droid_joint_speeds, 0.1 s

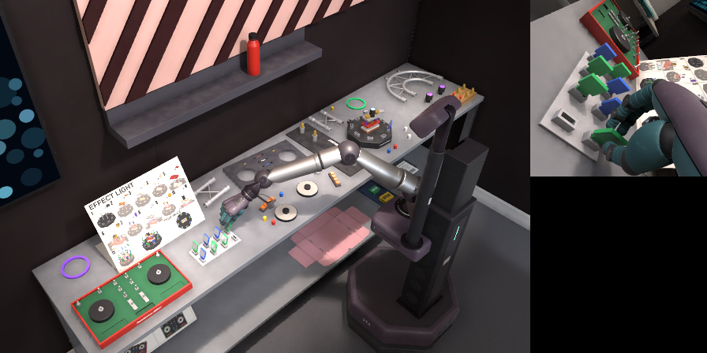R joints -45 59 16 49 25 27 -66, 483 665 58, 24 27 -93, -4 96 27, 13, tips 15 33 124, 24 60 125, 7 61 125, -10 40 66, -21 39 60. Torso joints 443. Base. Camera -707 1461 1588, 57 -48 -67, -65 -76 -1

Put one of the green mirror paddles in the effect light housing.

[0.00, 0.00, 0.00, 0.00, 0.00, 0.00, 0.00, 0.95, 0.000, 0.010, 0.000, 0.000, -0.019, 0.000, 0.000, -0.016, 0.000, 0.000, 0.000, 0.000, 0.000, 0.000, 0.000, 0.000, 0.000, 0.000, 0.00]
